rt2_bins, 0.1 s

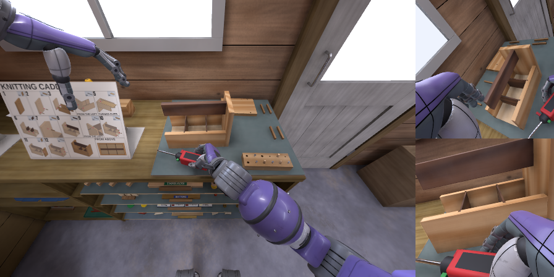R 448 53 56, 20 68 -71, 96 -28 0, 36, tips 15 20 124, 21 71 125, 4 71 125, -13 71 122. L 444 241 335, 0 0 -100, -82 58 0, 96, tips 15 12 123, 21 -106 124, 4 -106 126, -12 -107 121. Base. Head 0 49. Camera 161 0 500, 66 0 -75, 0 -100 0

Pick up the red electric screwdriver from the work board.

0 128 128 136 128 128 128 199 128 128 128 128 128 128 128 128 128 128 128 128 128 128 128 128 128 128 0 128 128 128 128 128 128 128 128 128 128 128 128 128 128 128 128 128
